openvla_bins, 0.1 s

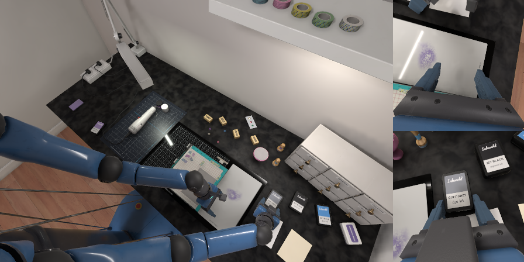R 341 351 888, 47 -9 88, 76 55 -35, 64. L 94 335 855, 46 65 60, -57 74 -37, 76. Camera 985, -6 -48 -88

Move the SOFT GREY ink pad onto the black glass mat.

128 128 128 128 128 128 168 128 128 128 128 128 128 206
